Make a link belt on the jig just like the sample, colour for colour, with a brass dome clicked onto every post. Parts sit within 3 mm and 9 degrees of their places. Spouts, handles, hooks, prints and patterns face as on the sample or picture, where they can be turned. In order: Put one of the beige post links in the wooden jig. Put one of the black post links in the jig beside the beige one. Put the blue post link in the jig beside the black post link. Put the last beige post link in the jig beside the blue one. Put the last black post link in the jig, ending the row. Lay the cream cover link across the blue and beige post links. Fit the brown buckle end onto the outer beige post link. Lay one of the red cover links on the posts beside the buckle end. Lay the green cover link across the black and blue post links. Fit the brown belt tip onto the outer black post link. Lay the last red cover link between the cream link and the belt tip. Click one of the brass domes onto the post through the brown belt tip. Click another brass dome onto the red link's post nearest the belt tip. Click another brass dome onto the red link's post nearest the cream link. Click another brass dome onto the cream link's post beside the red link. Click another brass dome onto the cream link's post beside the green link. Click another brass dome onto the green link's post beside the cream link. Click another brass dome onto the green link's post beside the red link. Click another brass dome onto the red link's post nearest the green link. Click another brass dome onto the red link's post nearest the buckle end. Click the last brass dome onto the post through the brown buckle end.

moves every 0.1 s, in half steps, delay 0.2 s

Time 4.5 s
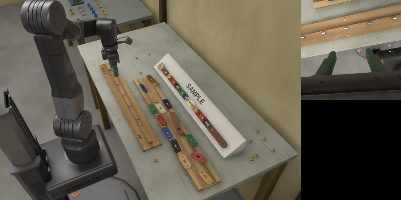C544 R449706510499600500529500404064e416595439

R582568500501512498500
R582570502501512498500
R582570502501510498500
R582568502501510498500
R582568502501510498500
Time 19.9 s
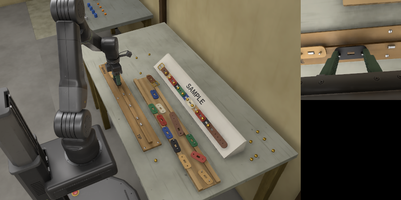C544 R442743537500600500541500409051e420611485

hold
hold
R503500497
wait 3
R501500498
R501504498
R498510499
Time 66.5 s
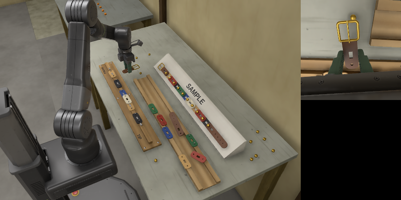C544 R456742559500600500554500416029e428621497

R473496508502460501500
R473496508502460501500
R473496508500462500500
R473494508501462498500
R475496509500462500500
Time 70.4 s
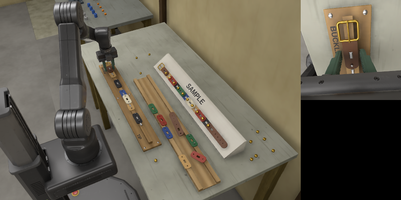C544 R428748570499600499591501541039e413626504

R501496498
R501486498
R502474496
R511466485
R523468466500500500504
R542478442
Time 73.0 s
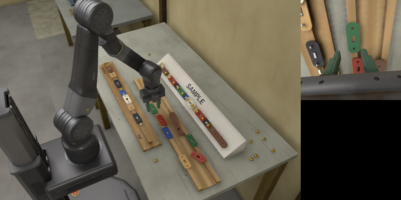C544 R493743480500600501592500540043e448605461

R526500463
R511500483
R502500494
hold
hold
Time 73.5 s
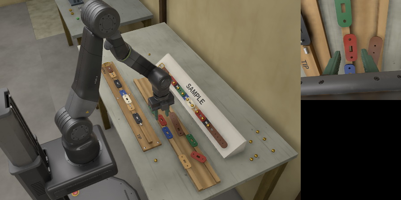C544 R501743469500600500592500540043e454606455

hold
hold
R497500501
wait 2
R500498500
hold
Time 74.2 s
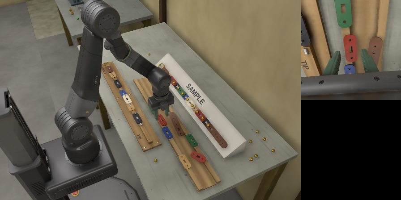C544 R501743469500600500592500540043e454606456

R498500499
R498512499
R498524499
R500528500
R498526499
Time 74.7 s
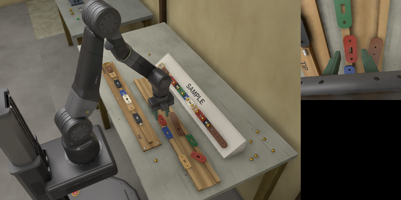C544 R501745469500600500592500540043e455606456

R499516497
hold
hold
R498498499500500500460
R498498499500500500460
R498498499500500500460
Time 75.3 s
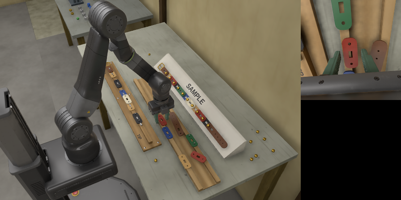C544 R501750469500600500592500540043e459609459

R498498499500500500467
hold
R498488499
R496478505
R482476521
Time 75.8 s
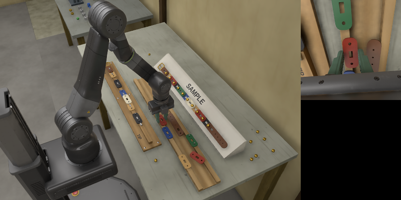C544 R501750469500600500592500540029e459609459

R466478540
R447482562
R437488577
R432492584
R430492583
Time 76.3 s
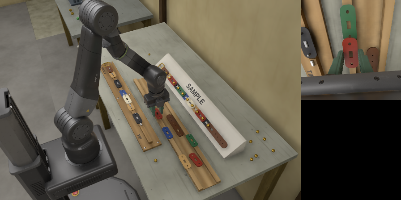C544 R495744477500600500592500539029e450606460

R430492583
R432492584502498501500
R432492584
R432492584
R432494584
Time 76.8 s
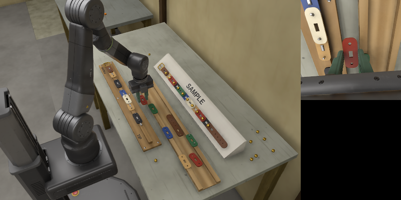C544 R476742500501600499592500540029e438605468

R432496584
R432496584
R432496584
R433498582
R433498582
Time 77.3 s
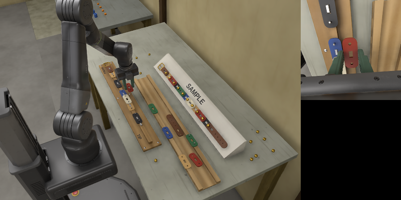C544 R458741523501600500592500540029e428607477

R437500577
R443502569
R459506550
R477506529
R491504511
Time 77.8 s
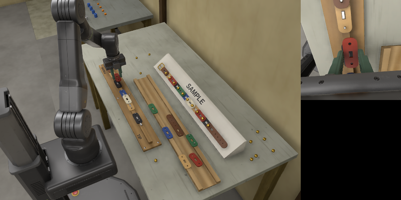C544 R441741545501600500592500540029e419613487

hold
R499500497
hold
hold
hold
R502498496
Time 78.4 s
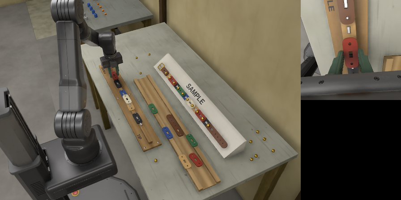C544 R437742549500600500592500540029e418614490

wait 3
R501500498
R501504498
R501510498499498502500
R501514498
R501518498
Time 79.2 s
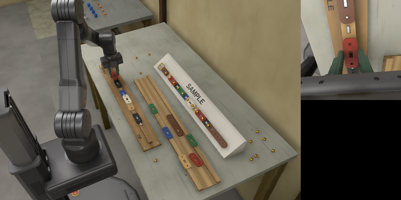C544 R438743548500600500592500540029e418614490

R501520498
R501514498
hold
hold
hold
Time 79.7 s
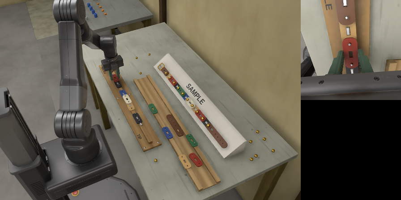C544 R438747548499600500591501541029e418617493

R499500497500500500510
hold
hold
hold
R501492498
R501478498
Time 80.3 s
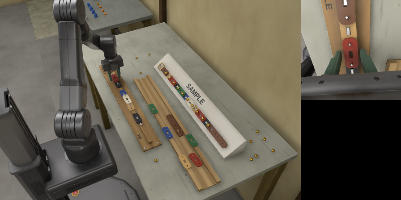C544 R438747548500600499591501541039e418617493

R507470490
R518470477
R538478457502502501504
R559488434
R571494419
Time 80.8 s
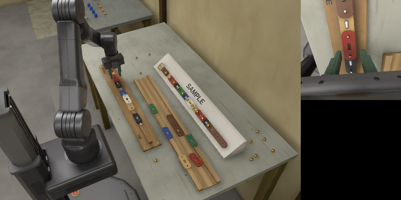C544 R440742545499600500591501541039e419614489

R575498415
R573500414499500497500
R574500412
R576502413
R576504413500502500500
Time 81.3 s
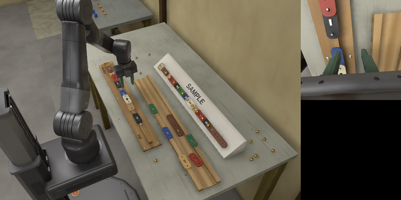C544 R459741524499600500592500540043e428608479

R573504414
R573504414
R573504416499500497500
R570504421
R559504434
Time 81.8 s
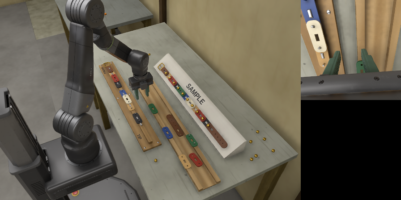C544 R480742501499600501592501540043e439606470

R539504454
R522502474
hold
R501498498
hold
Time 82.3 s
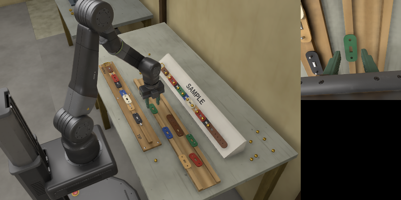C544 R491743488500600500592500540043e447606464

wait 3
R498500499
hold
R498498499
R498498499
hold
R498502499
R498514499
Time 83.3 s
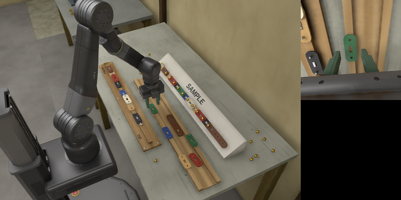C544 R491743489500600500592500540043e447606464

R498528499
R500532500
R500530500
R499518497
hold
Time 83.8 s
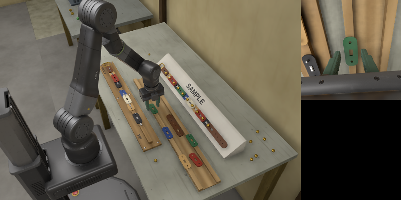C544 R491748489500600500592500540043e450609468

hold
R498498499500502500460
R498498499500502500460
R498498499500500500460
R499498497500498500465
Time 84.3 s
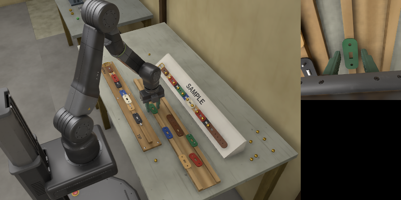C544 R491750489500600500592500539043e451610469

hold
hold
R500498500
R498488499
R495478502
R477472518
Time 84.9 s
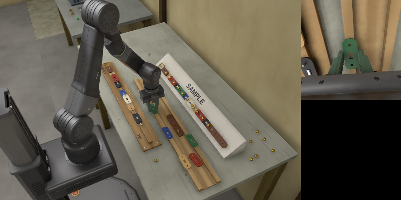C544 R491750489500600500592500540029e451610469

R456474538
R433476556
R420480566
R416484571
R415486573502498501500
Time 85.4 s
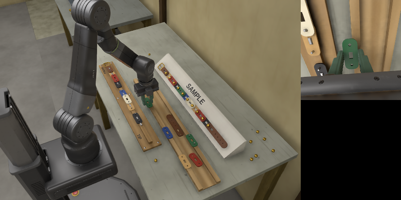C544 R482744496500600500592500539029e443606468

R414490574
R415492573
R418498570
R426502562501498503500
R446508545
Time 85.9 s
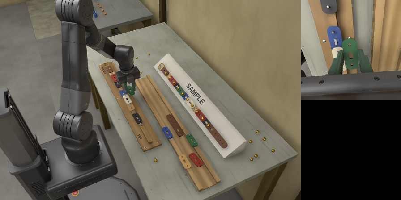C544 R460741516501600500592499540029e429606474

R469512526
R487510510
hold
hold
hold
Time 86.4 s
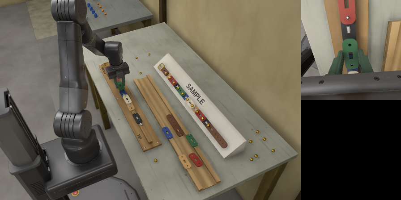C544 R447743527500600500591500541029e423608480

hold
hold
R500502500500502500500
R500504500500504500500
R498510499
R499514497
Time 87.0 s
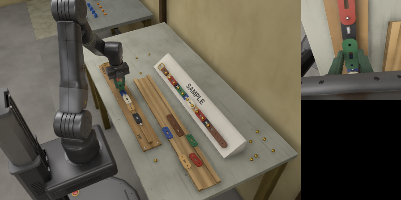C544 R447743527500600500592500540029e423608480

R501520498
R501520498
R499514497
hold
hold
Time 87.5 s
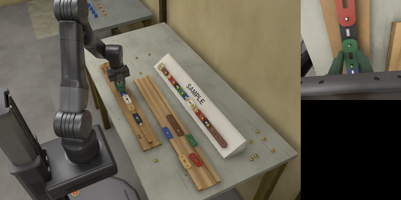C544 R447748527500600500592500539029e423610484

R501498498
hold
hold
hold
R499500497500500500510
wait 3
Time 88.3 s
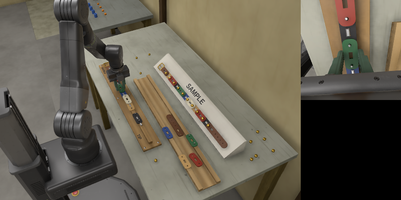C544 R447748527500600500592500539029e424611484

hold
R501498498
R501494498
R501484498
R505474493
R516468483
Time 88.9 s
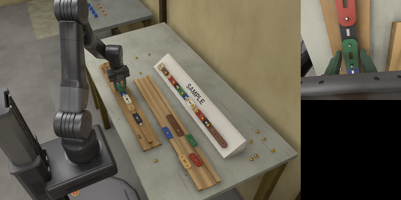C544 R447748527500600500592500539039e424610484

R531470468500500500496
R553480446
R570492432
R577498426
R578500424
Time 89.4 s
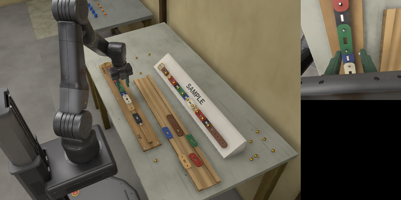C544 R454741520500600500592500539039e426606475

R576502423
R578502424
R578504422
R578504422
R578506424
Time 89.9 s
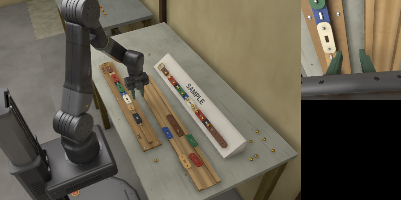C544 R474741501499600500592501539035e437605467

R578506424
R578506424
R578504424
R580504425499502497500
R577506426
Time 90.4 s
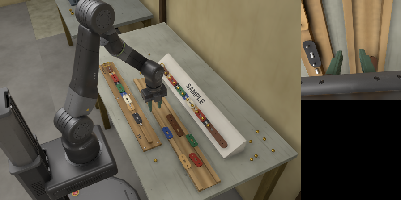C544 R495743480499600501592501539035e450606460

R571506430
R561504439
R542502457
R524500475
R508500491
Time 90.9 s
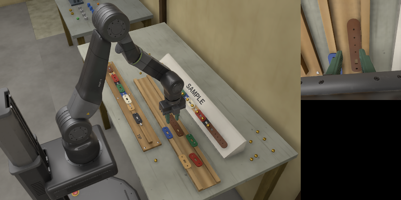C544 R515744462500600501592500539035e463609453

hold
hold
hold
R494502508500500500465
R492506518
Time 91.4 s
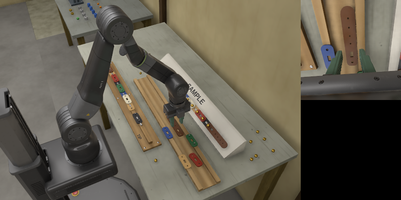C544 R518745459500600500592500539035e465610451

R491510522
R491510520
R493506512
R496502505
R498506499
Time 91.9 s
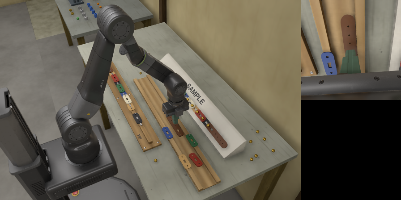C544 R517747463500600500592500539000e466611454

R498514499
R498518499
R498518499
R499514497
R498508499
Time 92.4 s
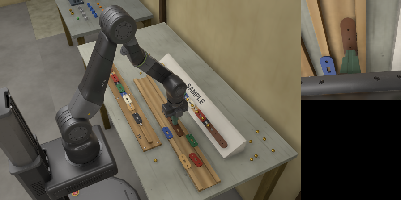C544 R516750464500600500592500539000e467613456

R498502499
R496502498
R491504496
R483504493
R478504491
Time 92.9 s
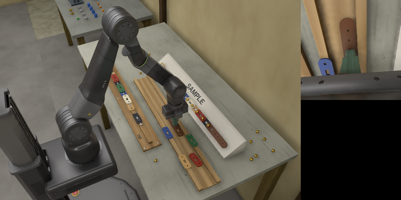C544 R516752463500600500592500539000e469614456

R478504491
R485504494
R491502496
R494494498
R496486498
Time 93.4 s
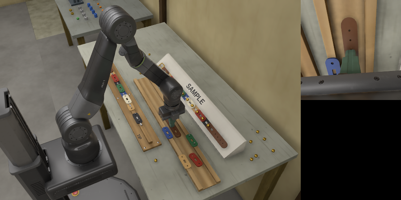C544 R513752462500600500592500539000e467613456

R498476504
R498472510500498500535
R494478515
R494488515500500500500
R496494509
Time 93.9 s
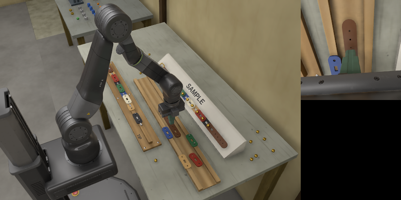C544 R512747463500600500592500539000e464610455

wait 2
R498500499
R498504499
R498510499500502500500
R498514499
R498518499
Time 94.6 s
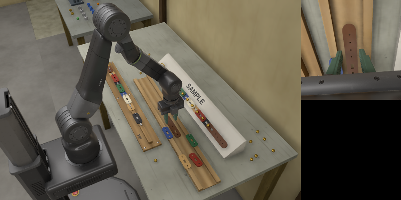C544 R512747465500600500592500539035e463610455

R498520499
R498518499
R498514499
R498508499
hold
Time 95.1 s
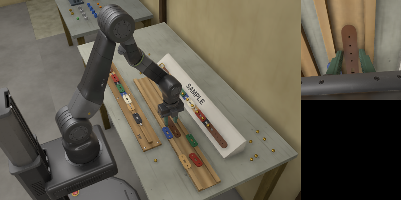C544 R512751465500600500592500538035e466612457

hold
R498498499501500498465
hold
hold
hold
